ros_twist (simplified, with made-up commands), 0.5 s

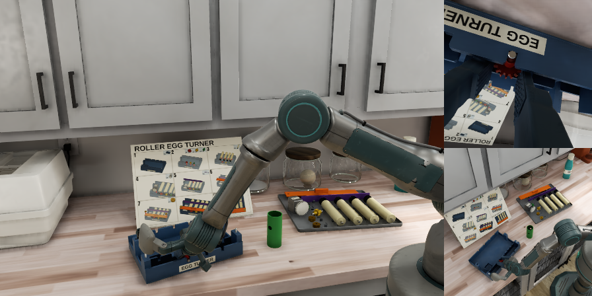R 612 437 55, 77 -5 -64, 6 100 0, 33. Base. Camera -284 816 648, 83 -50 -26, -52 -85 -2

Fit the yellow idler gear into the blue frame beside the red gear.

twist: {linear: {x: 0.006, y: -0.075, z: 0.098}, angular: {x: 0.07, y: 0.07, z: -0.16}}
gripper: {position: 0.033}
cmd_vel: {linear: {x: 0.000, y: 0.000}, angular: {z: 0.000}}
